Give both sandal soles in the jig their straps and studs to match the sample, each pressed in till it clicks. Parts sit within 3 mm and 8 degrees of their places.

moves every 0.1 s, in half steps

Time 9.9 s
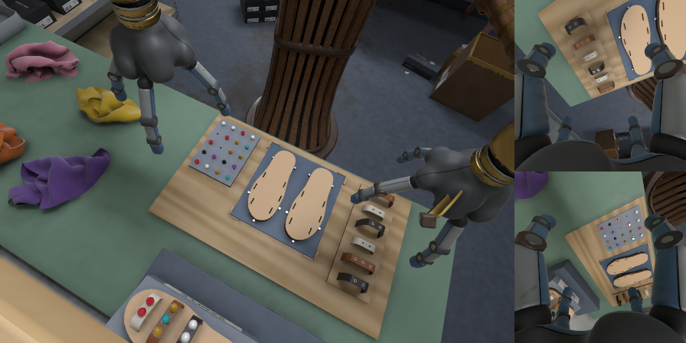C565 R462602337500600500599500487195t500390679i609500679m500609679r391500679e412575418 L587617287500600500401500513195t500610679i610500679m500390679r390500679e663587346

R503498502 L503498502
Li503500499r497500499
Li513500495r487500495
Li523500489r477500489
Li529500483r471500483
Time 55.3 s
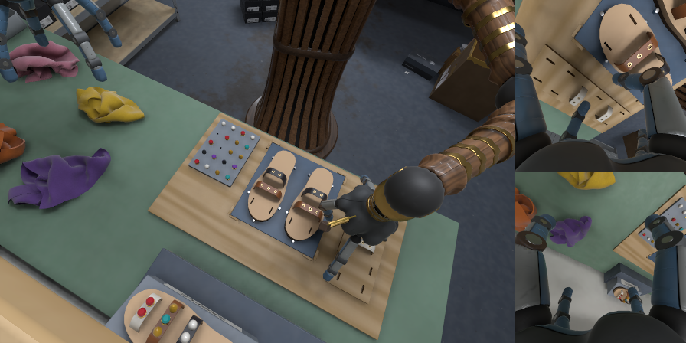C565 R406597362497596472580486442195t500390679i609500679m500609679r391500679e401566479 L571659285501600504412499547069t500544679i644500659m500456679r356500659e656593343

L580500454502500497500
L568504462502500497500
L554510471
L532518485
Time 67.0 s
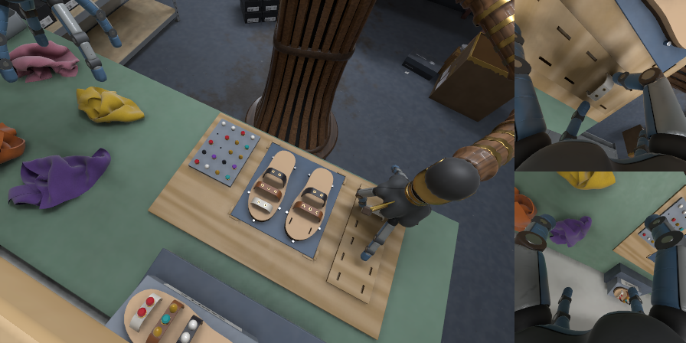C565 R406597362497596472580486442195t500390679i609500679m500609679r391500679e401566479 L600671300503600506412500547070t500544679i646500657m500455679r354500658e683603356

L502512501t500496500m500503500
L502506501t500494500m500505500
L502504501t500494500m500505500
Lt500494500m500505500
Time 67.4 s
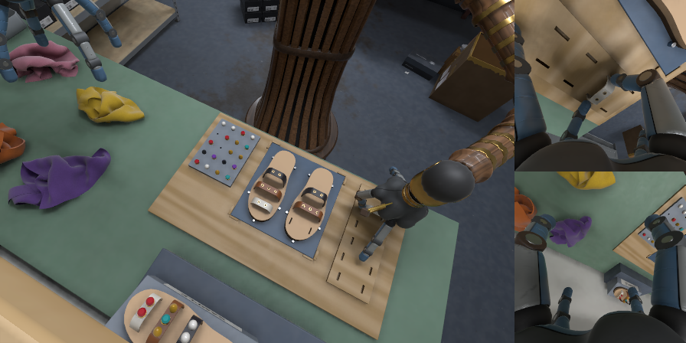C565 R406597362497596472580486442195t500390679i609500679m500609679r391500679e401566479 L600673299503600506412500547060t500539679i646500657m500459679r354500658e683604356

Lt500494500m500505500
Lt500498499m500502499
Lt500498498i496500503m500504498r502500502
Li494500505r503500503
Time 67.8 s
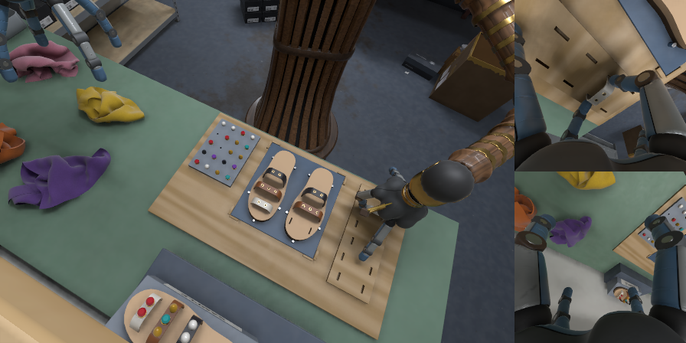C565 R406597362497596472580486442195t500390679i609500679m500609679r391500679e401566479 L600674299503600506412500547057t500537679i644500659m500460679r355500658e683604356

Lr504500503
L503496502i496500504r503500503
L503488502i496500503r502500502
L502476501r504500503
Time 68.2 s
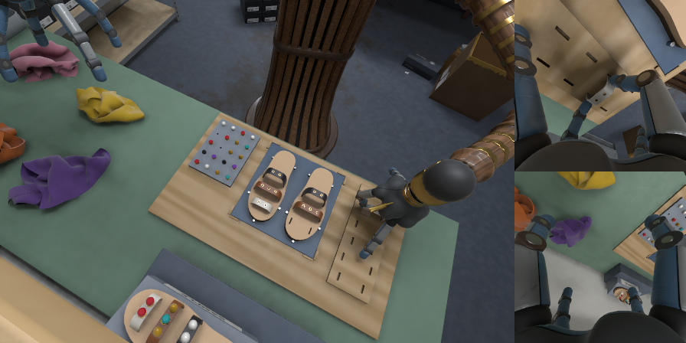C565 R406597362497596472580486442195t500390679i609500679m500609679r391500679e401566479 L600672299503600506412500547057t500538679i638500664m500461679r358500661e683604356

L502458501i497500502r502500501e501474493
L500444503e500464490
L499438502
L490440500
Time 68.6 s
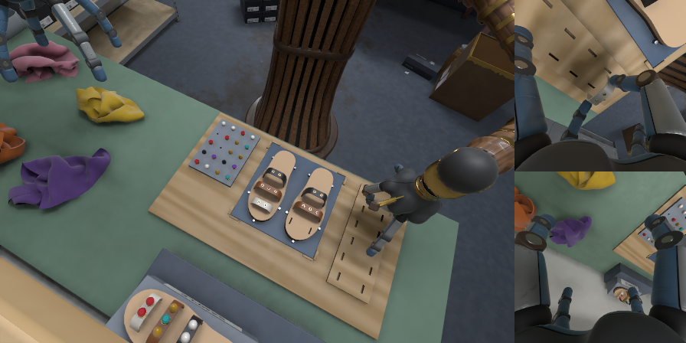C565 R406597362497596472580486442195t500390679i609500679m500609679r391500679e401566479 L600662299503600506412500547057t500538679i637500665m500461679r366500667e684598355

L474456497
L455472492
L435488489e438486468
L422496486e427488467
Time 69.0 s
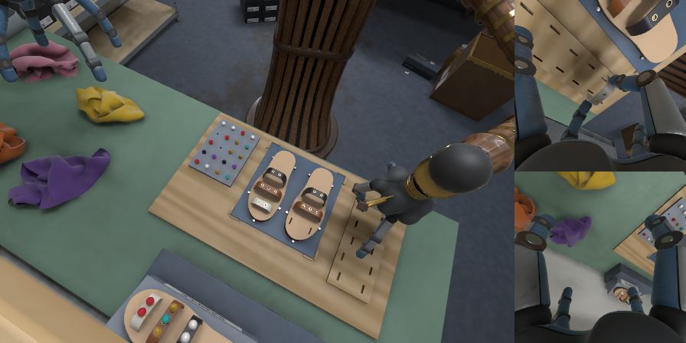C565 R406597362497596472580486442195t500390679i609500679m500609679r391500679e401566479 L588655297503600506412500547057t500538679i637500665m500461679r366500667e675594350

L414498485e420494469
L413498484e413498471
L411498483e412496476
L412500486e412490479
